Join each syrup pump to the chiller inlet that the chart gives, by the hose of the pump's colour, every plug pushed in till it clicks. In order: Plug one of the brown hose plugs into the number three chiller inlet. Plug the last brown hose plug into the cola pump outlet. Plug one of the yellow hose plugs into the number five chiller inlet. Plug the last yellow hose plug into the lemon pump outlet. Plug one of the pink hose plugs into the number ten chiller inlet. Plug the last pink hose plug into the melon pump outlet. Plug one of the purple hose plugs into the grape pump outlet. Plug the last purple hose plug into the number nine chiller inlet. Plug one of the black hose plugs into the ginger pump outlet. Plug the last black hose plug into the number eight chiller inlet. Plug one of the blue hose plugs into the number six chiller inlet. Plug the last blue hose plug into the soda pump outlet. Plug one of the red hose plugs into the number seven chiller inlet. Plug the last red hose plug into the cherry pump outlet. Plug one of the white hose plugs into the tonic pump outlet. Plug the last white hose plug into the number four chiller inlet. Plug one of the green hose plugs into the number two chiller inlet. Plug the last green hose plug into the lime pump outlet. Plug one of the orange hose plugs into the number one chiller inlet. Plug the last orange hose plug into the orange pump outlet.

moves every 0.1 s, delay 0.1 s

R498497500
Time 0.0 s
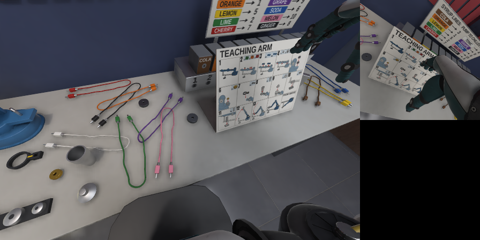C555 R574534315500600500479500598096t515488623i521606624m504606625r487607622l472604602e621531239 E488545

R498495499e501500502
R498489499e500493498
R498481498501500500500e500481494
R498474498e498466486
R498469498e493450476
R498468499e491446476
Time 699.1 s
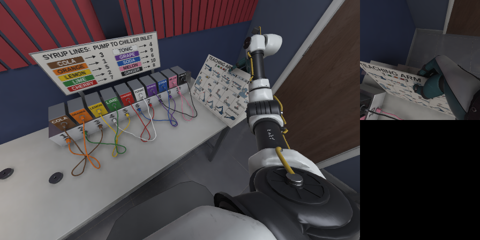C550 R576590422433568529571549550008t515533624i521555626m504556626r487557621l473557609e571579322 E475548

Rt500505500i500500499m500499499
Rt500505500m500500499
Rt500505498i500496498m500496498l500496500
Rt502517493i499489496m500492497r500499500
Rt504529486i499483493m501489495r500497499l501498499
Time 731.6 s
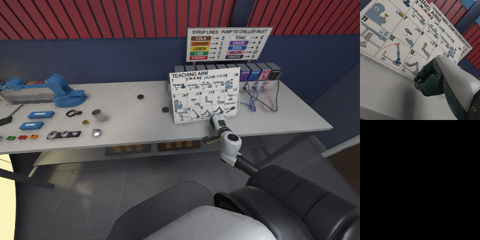C550 R547640363497582558496442582000t514541624i521551625m504549625r488551622l472553609e598608252 E475548

hold
hold
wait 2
R498499501
R498500502
R498500502
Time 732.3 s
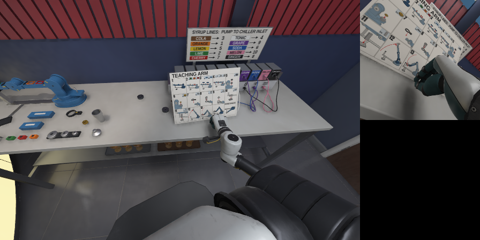C550 R547640363497582558496442582000t514541624i521551625m504549625r488551622l472553609e598607253 E475548

hold
hold
R500487505502503499500
R503474510505507498500t501496501i500505501m500507502r499507501l499506501
R505459516507510497500t500481502i501520502m499523503r499518502l497516502
R507451520508513498500t500470501i501526501m500532501r500529500l499525501
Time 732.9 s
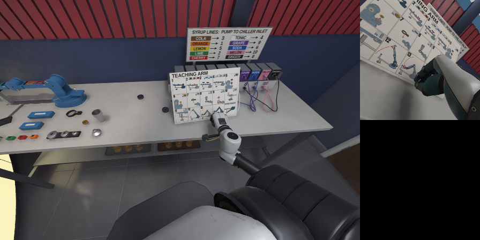C550 R547636365500580560498440580000t515541624i521552625m504551625r487552622l472555610e597608254 E475548

R509447524508514498500t500474500i499525499m500523499r501521499l501525499
R511448526507514499500i499516498m501513498l502514499
R513448527506513499500i499508499r500507499l502508498
R516448526505513499500
R520449524503514498500m500501500r500504500
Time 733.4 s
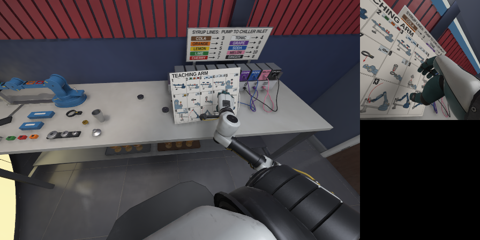C550 R554611377516572567514431571059t515510625i521584625m504583625r488581622l472585610e594610268 E475548

R523449523501515498500
R526449520500516498500
R528451517499515498500
R527456513498514499500
R524463509498512500500
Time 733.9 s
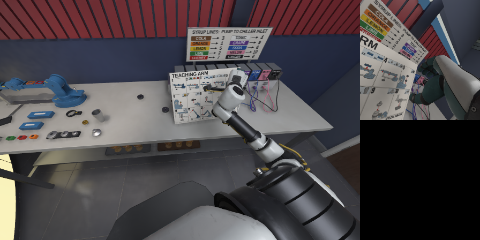C550 R567586388534571562529429565061t515509625i521584625m504584625r487585622l473587609e590605287 E475548

R514477505499507500500
R505490501
hold
hold
hold
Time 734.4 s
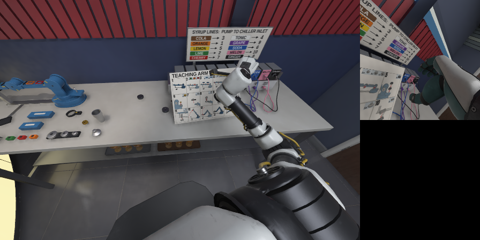C550 R574577390540572557536431563061t515509625i521584625m504584625r487585622l473587609e588601294 E475548

hold
hold
R498498499
hold
R498497499
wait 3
B500499500
B499497501
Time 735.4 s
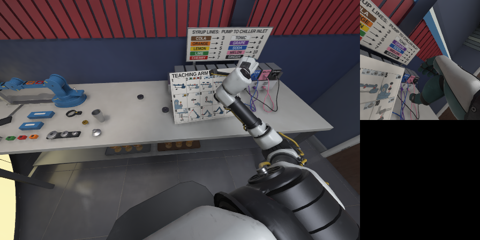C550 R574576390540572557536431562061t515509625i521584625m504584625r487585622l473587609e588602294 E475548

B497493503
B496489504
B495485505
B494481506
B492477508
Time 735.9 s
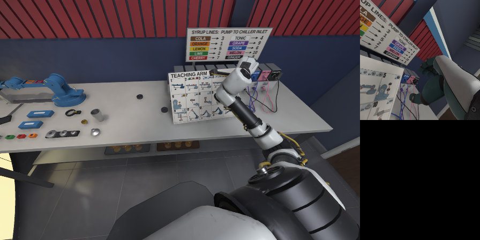C550 R574576390540572557536431562061t515509625i521584625m504584625r487585622l473587609e589601294 E475548

B491474509
B490470510
B490468511
B488465513
B487463513
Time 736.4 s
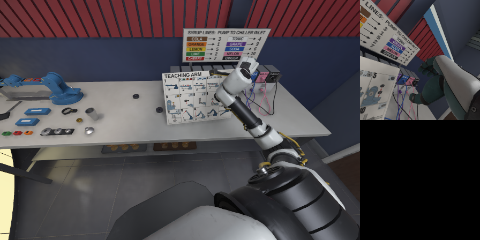C550 R574576390540572557536431562061t515509625i521584625m504584625r487585622l473587609e589601294 E475548

B487459514
B487458514
B486457515
B485455515
B484453516
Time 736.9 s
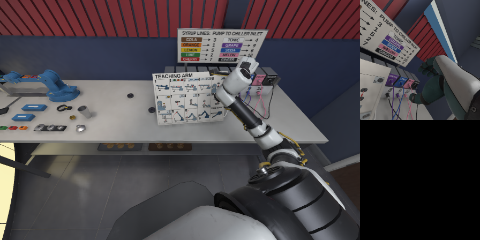C550 R574576390540572557536431563061t515509625i521584625m504584625r487585622l473587609e588601294 E475548

B484454516
B484453517
B485453516
B485454516
B485454516
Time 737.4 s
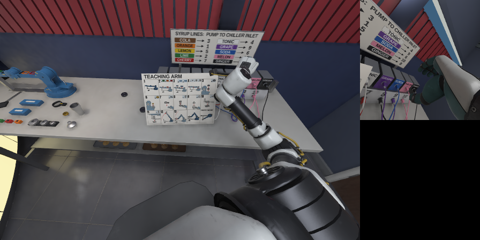C550 R574576390540572557536431562061t515509625i521584625m504584625r487585622l473587609e588602294 E475548

B485455516
B486456515
B486458514
B487461513
B487463513
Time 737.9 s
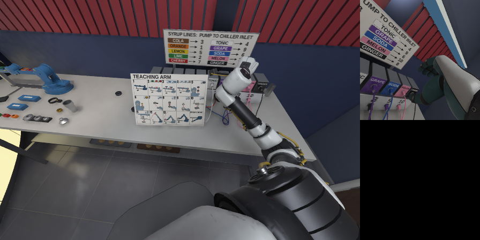C550 R574576390540572557536431562061t515509625i521584625m504584625r487585622l473587609e588602294 E475548

B488465512
B489468511
B491471510
B492474509
B493478508
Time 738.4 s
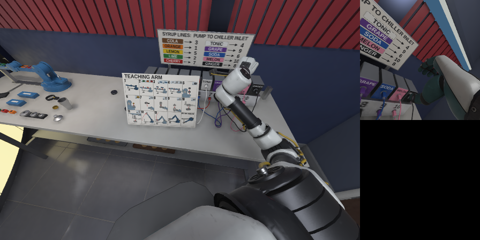C550 R574576390540572557536431562061t515509625i521584625m504584625r487585622l473587609e589602295 E475548

B494482506
B495486505
B496489504
B498493503
hold
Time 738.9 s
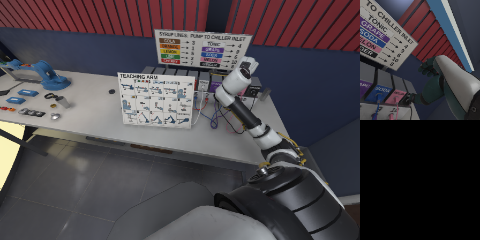C550 R574576390540572557536431562061t515509625i521584625m504584625r487585622l473587609e587602294 E475548

B499498501
B497496501
B494493503
B492489504
B490485506
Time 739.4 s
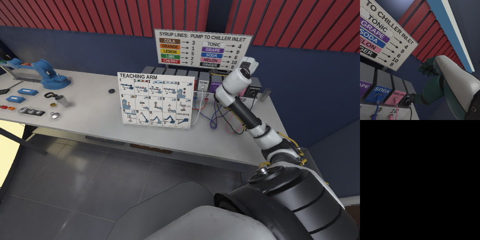C550 R574576390540572557536431563061t515509625i521584625m504584625r487585622l473587609e589602294 E475548

B488482507
B486480508
B485477509
B483474510
B481471511
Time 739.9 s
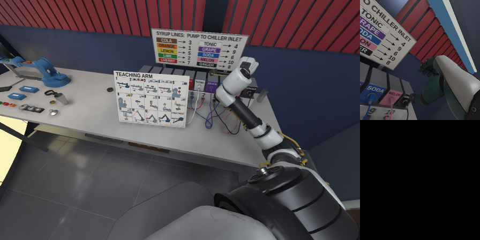C550 R574576390540572557536431563061t515509625i521584625m504584625r487585622l473587609e589601294 E475548

B479469512
B478467513
B477465514
B476463514
B475462514
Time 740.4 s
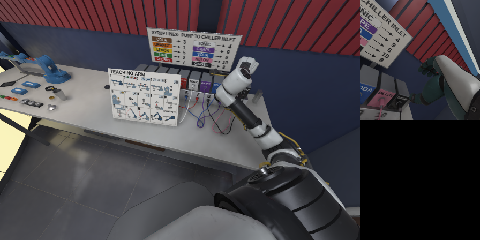C550 R574576390540572557536431562061t515509625i521584625m504584625r487585622l473587609e589601294 E475548

B474461515
B474460516
B474460516
B473460516
B473459516
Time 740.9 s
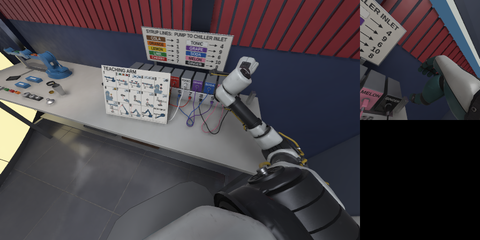C550 R574576390540572557536431562061t515509625i521584625m504584625r487585622l473587609e588602294 E475548

B473459516
B474460515
B474462515
B475462515
B476464514
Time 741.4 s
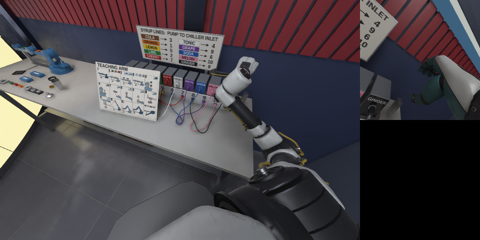C550 R574576390540572557536431562061t515509625i521584625m504584625r487585622l473587609e588602294 E475548

B477465513
B479468513
B480470512
B482472511
B483474510
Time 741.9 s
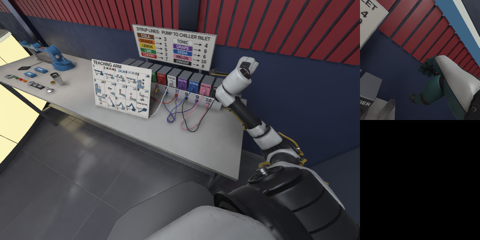C550 R574576390540572557536431562061t515509625i521584625m504584625r487585622l473587609e587602294 E475548

B485478509
B486480508
B489483506
B491486505
B493490504
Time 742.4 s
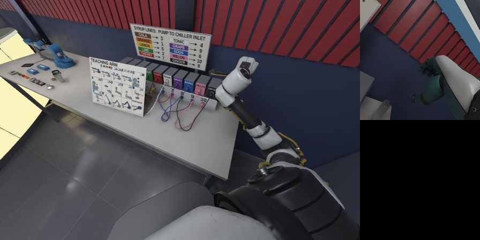C550 R574576390540572557536431562061t515509625i521584625m504584625r487585622l473587609e587602294 E475548

B495493503
hold
hold
hold
R501506509495499502500
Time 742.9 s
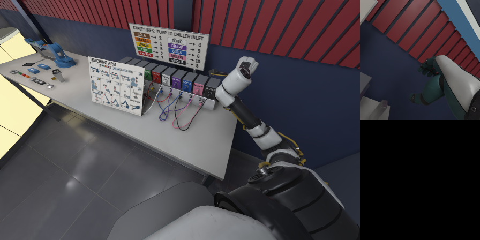C550 R574576390540572557536431562061t515509625i521584625m504584625r487585622l473587609e587602294 E475548

R507516519488498504500
R513527530482496507500
R517534536478495509500
R520539536475494511500
R520542532475493512500
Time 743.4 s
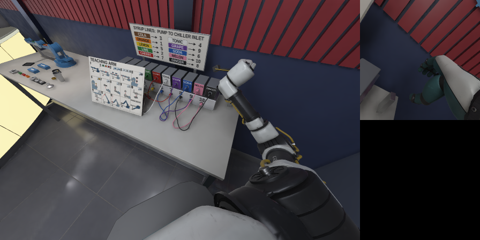C550 R578587400531586541538450578061t515509625i521584625m504584625r487585622l473587609e584600300 E475548

R519544527475491514500
R518544521477490515500
R514537514482490513500
R508527508489492510500
R503513502495496506500
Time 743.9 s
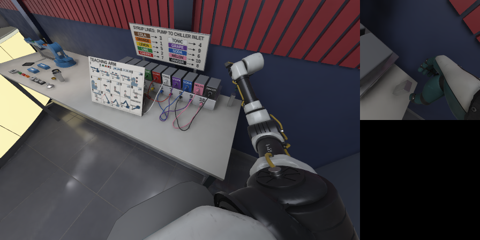C550 R587609411506600504531494595061t515509625i521584625m504584625r487585622l473587609e576594311 E475548

R501503499
hold
hold
hold
hold
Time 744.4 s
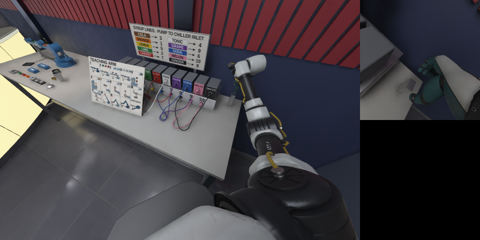C550 R588613412500600500528500596061t515509625i521584625m504584625r487585622l473587609e575593313 E475548

hold
R500498498
R501498497
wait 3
R499496499
R499496500499500500500
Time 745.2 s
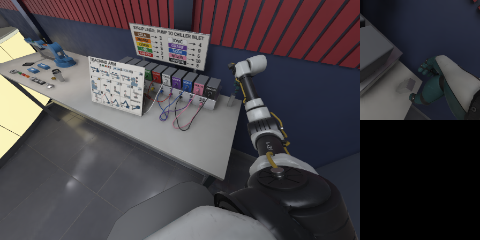C550 R588613412500600500528500596061t515509625i521584625m504584625r487585622l473587609e576593313 E475548

R500506500
R500518500500499500500
R500523499501499500500
R500521498
R500519498
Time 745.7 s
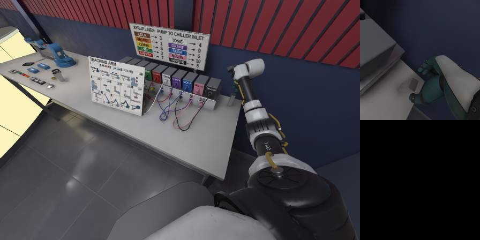C550 R588619413500600499527500596061t515509625i521584625m504584625r487585622l473587609e575594312 E475548

R499518498
R499518498
R499518498
R499511499
hold
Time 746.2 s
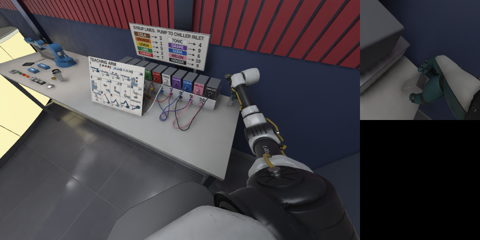C550 R588629412500600500527500596061t515509625i521584625m504584625r487585622l473587609e574598310 E475548

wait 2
R500498498
hold
Rt500504500i500495500m500495500r500495500l500494500
hold
Ri500495500m500495500r500495500l499494500
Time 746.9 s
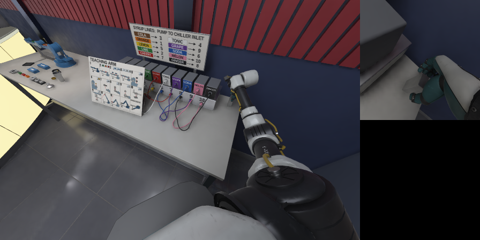C550 R588631413500600500527500596056t515511625i521581625m504582625r488582622l473583609e574598310 E475548

Rt500504500i500495500m500495500r500495500l499494500
Ri500495500m500495500r500495500l500494500
Rt500504500i500495500m500495500r500495500l500494500
Rt500505500i500495500m500495500r500494500l500494500
Rt500505500i500495500m500495500r500494500l500494500
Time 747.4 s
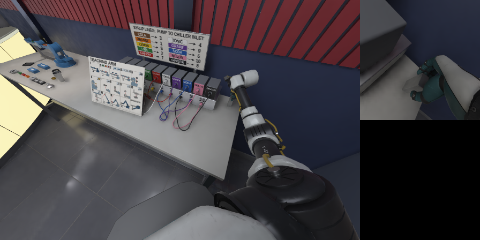C550 R588631413500600500527500596044t515516625i521574625m504574625r488575622l473574609e574598310 E475548

Rt500506500i500495500m500495500r500494500l500495500
Rt500506500i500499500m500495500r500494500l500495500
Rt500502500i500501500m500495500r500494500l500495500
Rt500508498i500495499m500498499r500497500l500498500
Rt501516496i500490498m500496498
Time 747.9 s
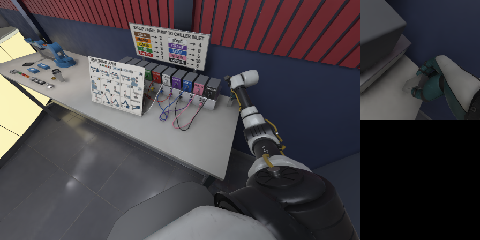C550 R588631413500600500527500596034t515521625i521571626m504569626r488564622l473565609e574598310 E475548

Rt502523493i500488497m500494497
hold
Rt501521494i499487497m500492497r500499500l500499500
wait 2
R500494498
R500491498
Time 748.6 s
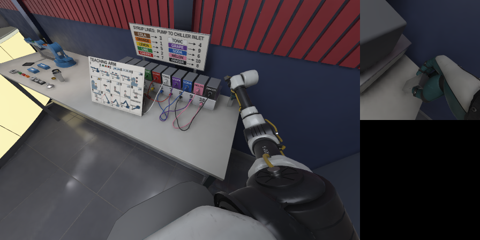C550 R588631413500600500527500596031t515524624i521570626m504570625r488563622l473564609e574598310 E475548

R500486498
R499483499
R499481498
R499482498
R499487498
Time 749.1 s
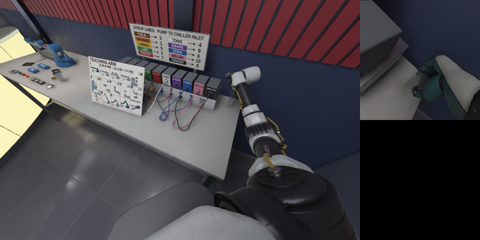C550 R588626412500600500527500596031t515524624i521570626m504570625r488563622l473564609e575596310 E475548

hold
hold
hold
R496487499
R492475499500499500500
R488460498
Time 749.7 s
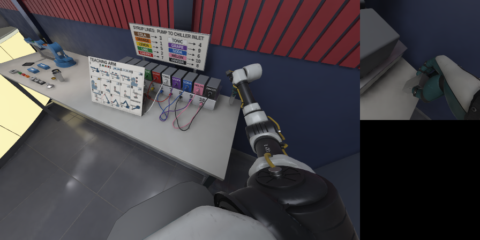C550 R588622412500600500527500596031t515524624i521570626m504570625r488563622l473564609e575595311 E475548

R486453496499498500500
R484448495500498500500
R483448494500497500500
R481450493500497499500
R479451492500496499500
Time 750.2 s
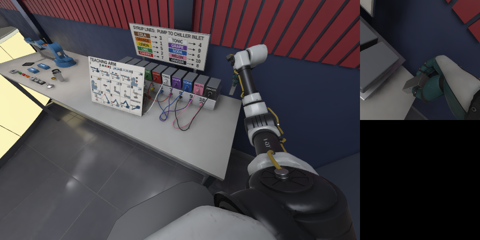C550 R581601411500600500524500597031t515524624i521570626m504570625r488563622l473564609e572590316 E475548

R474453491500495500500
R471456491500493500500
R464463492500492500500
R458469494500490500500
R453480496500489501500
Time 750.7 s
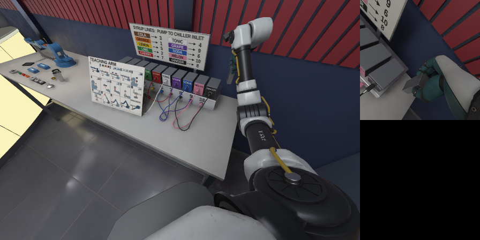C550 R568579408501600500514500599031t515524624i521570626m504570625r488563622l473564609e562583324 E475548

R451487497500489501500
R449493497500489500500
R449497497500490500500
R448499497500490500500
R448501497500490500500
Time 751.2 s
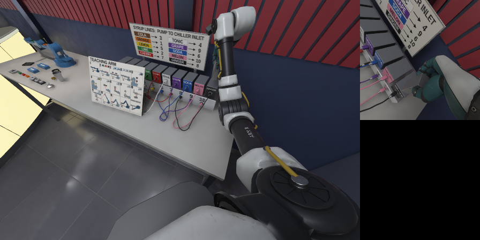C550 R544574407500600500496500600031t515524624i521570626m504570625r488563622l473564609e546583328 E475548

R448503497500491500500
R448505497500491500500
R449507496500491500500
R450508496500491500500
R450509495500492501500
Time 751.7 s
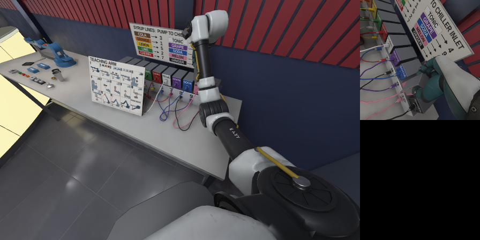C550 R518577407500600500479500598031t515524624i521570626m504570625r488563622l473564609e528585328 E475548

R450510495500493501500
R451513494501493500500
R451516493501493500500
R455519493501494500500
R457524493500494501500
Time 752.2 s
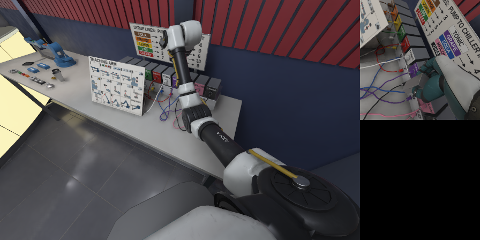C550 R494584405500600500467500594031t515524624i521570626m504570625r488563622l473564609e512587323 E475548

R462530492500496500500
R468535492500497500500
R477537493500499500500
R485537495500501500500
R493532497
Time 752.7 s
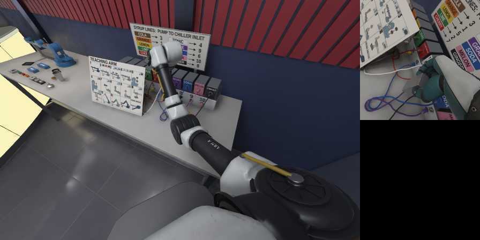C550 R476601402500600500461500592031t515524624i521570626m504570625r488563622l473564609e503594315 E475548

R497528498t501520495i500486496m501491497
R500525499
R500525498
R500524498
R499523498
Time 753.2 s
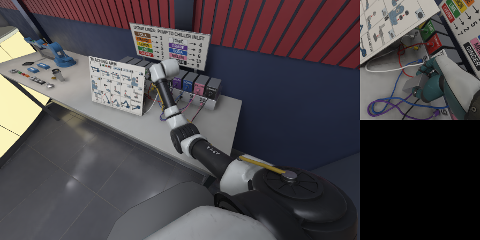C550 R474617402500600500462500592031t514523624i521569625m505569625r488563622l473564609e504601311 E475548

R499520499
R499517499
R500512499
R500508498
R500502499
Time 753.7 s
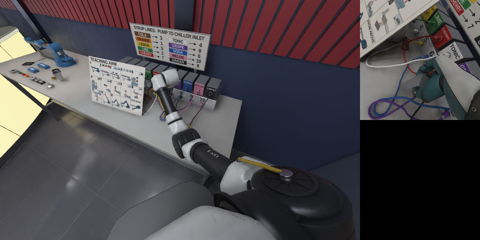C550 R474628402500600500462500592031t514523624i521569625m505569625r488563622l473564609e505605308 E475548

R500500498
Rt503521495
hold
hold
R499499499
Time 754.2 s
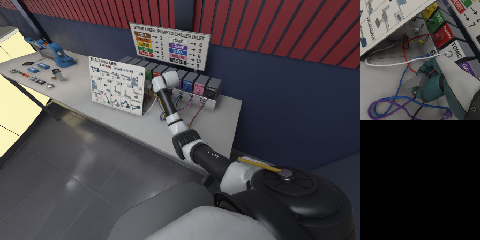C550 R474629402500600500462500592031t515523624i521569625m505569625r488563622l473564609e505606308 E475548

R499501499500500499500
R499503499
R499503499
R499502499
hold
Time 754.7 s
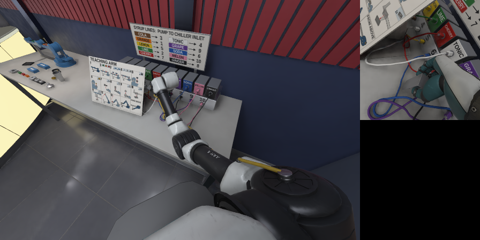C550 R474631402501600500462500592031t515523625i521569625m505569625r488563622l473564609e505606307 E475548

R500499498
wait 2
Rt501511498i499493499m500496499
Rt500499500i500499500m500499500
Rt500498500i500502500m500502500r500502500l500502500
Rt500496500i500504500m500504500r500505500l500505500
Rt500491500i500510500m500511500r500514500l500515501
Rt500486500i500516500m500515500r500520500l499518501
